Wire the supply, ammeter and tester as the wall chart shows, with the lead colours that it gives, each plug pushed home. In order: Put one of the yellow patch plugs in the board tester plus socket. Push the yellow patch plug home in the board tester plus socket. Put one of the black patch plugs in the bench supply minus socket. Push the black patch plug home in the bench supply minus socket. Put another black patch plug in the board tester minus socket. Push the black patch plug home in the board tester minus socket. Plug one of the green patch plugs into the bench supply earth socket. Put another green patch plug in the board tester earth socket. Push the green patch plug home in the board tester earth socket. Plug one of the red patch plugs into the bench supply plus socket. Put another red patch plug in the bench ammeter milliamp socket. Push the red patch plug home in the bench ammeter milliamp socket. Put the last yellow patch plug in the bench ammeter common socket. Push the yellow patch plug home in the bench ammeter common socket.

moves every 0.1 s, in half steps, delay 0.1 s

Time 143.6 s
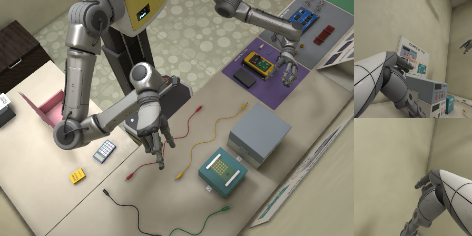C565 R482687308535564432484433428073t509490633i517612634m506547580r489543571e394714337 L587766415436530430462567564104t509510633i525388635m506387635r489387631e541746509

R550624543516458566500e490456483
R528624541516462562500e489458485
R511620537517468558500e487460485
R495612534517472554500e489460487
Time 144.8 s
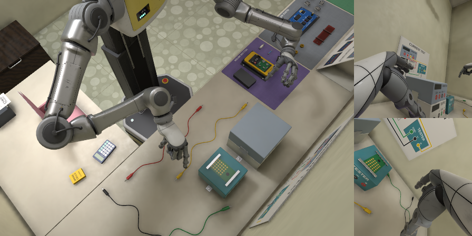C565 R477750326477590463571489430073t509490633i517612634m506547580r489543571e388695331 L587766415436530430462567564104t509510633i525388635m506387635r489387631e541746509

R479520508505498513500e502490496
R486512505503498508500
hold
hold
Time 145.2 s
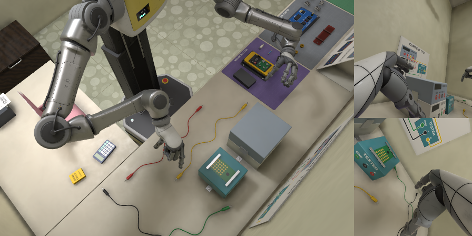C565 R472754327470589465573497432073t509490633i517612634m506547580r489543571e387692330 L587766415436530430462567564104t509510633i525388635m506387635r489387631e541746509

hold
R500498504
hold
R504524498t501505501i500491502
R513570489t501509501i499487502
R520606482t502511500i500486501
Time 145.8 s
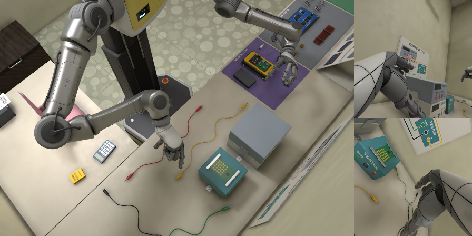C565 R473756327471589465573497432071t509491633i517610634m506547580r489543571e388693330 L587766415436530430462567564104t509510633i525388635m506387635r489387631e541746509

R522618480t502510500i500489498e527566517
R520614482500500498500t502509499i500490494e529560517
R517604486t502510495i500490491e526556519
R513580489t502510492i500491490
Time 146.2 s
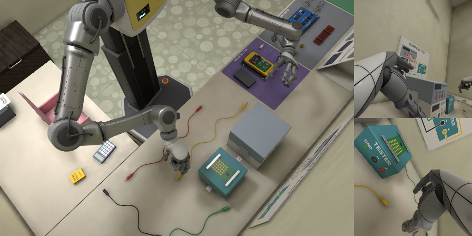C565 R477779323470589466572498431048t511505634i516592633m506547580r489543571e393706334 L587766414436530430462567564104t509510633i525388635m506387635r489387631e541746509

R509550495t502510490i500491494
R504524498t502509493i500491498
R500508500t502510496i501490500
R500500502i501495500
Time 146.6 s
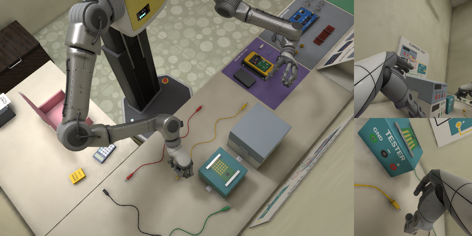C565 R480791321470589466573498431028t514518623i517579624m506547580r489543571e395713336 L587766415436530430462567564104t509510633i525388635m506387635r489387631e541746509

Rt501505500i501494500
Rt501504500
Rt501505500
hold
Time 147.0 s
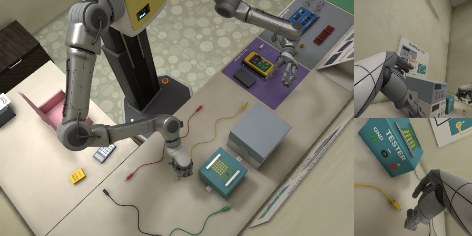C565 R480791321471589466573497431016t516526622i518571624m506547580r489543571e395713336 L587766415436530430462567564104t509510633i525388635m506387635r489387631e541746509

Rt499500500i500498499
Rt500503499i500495498m500500499r500500499
R498496504t500501500i500499500m501500500r501500500
Rt500502500i500499500r501500500
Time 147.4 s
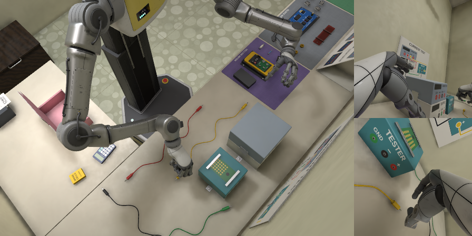C565 R480791321471589466573497431011t516530622i518568623m506547579r489543571e395713336 L587766415436530430462567564104t509510633i525388635m506387635r489387631e541746509

Rt500501501i500502501m500501501r500500501
Rr499500500
Rt500501500
R500504502
R500534498
R500564496
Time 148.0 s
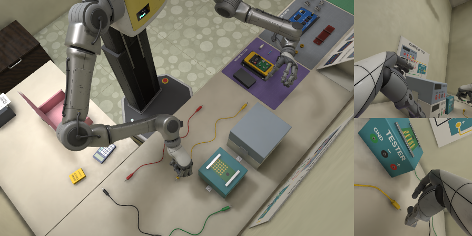C565 R480791321471589466573497431010t517532622i518570624m507547580r489543571e395713336 L587766415436530430462567564104t509510633i525388635m506387635r489387631e541746509

R500566498e521534516
R500550500500500500500
R500536500
R498530504
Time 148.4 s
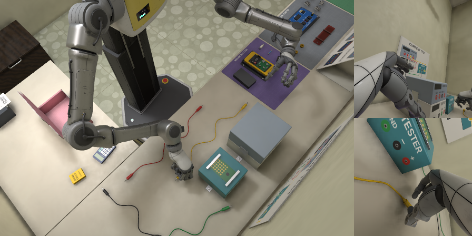C565 R480804320470589466572498431010t517532622i518570624m507547580r489543571e398719339 L587766415436530430462567564104t509510633i525388635m506387635r489387631e541746509

R498516504
R498506504500500500500
Rt500503500i500497500
Rt500504500i500495500
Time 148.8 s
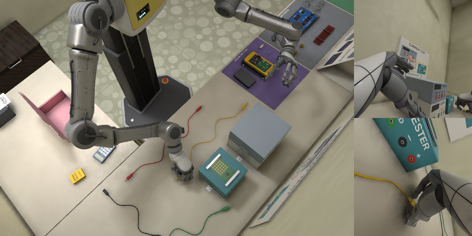C565 R480807320471589465572497431010t517532622i518570623m507547580r489543571e398722341 L587766415436530430462567563104t509510633i525388635m506387635r489387631e541746509

hold
Rt501504500
Rt501504500i501495500
hold
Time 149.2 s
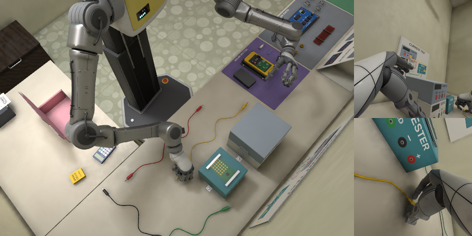C565 R480807320471589465572497431005t517536622i518568623m507547580r489543571e399722341 L587766415436530430462567564104t509510633i525388635m506387635r489387631e541746509

Rt501504501
Ri500496501
Rt500499500
Rt500507497i501492496m500500499r500500499
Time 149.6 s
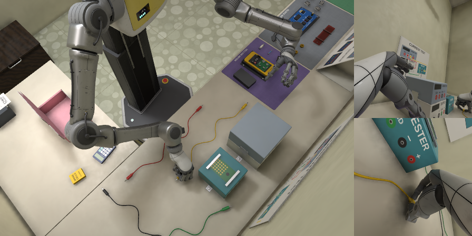C565 R480807320471589465572497431001t518539622i519565624m507547580r489543571e399722341 L587766415436530430462567564104t509510633i525388635m506387635r489387631e541746509

Rt501517493i503484491m500500496r500500497
Rt503524489i505478487
Rt502523490m500500497r500500497
Rt502523490m500500497r500500497
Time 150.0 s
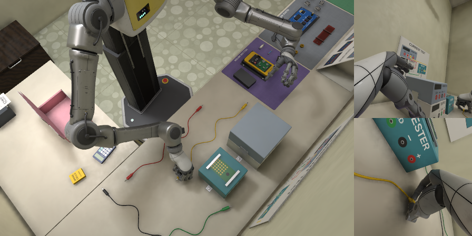C565 R480807320471589466572497431000t518540621i519563622m507547577r489543569e398722341 L587766415436530430462567564104t509510633i525388635m506387635r489387631e541746509

Rt502523490m500500497r500500497
Rt502523490m500500497r500501497
Rt502523490m500500497r500501497
Rt502523489m500500497r500501497
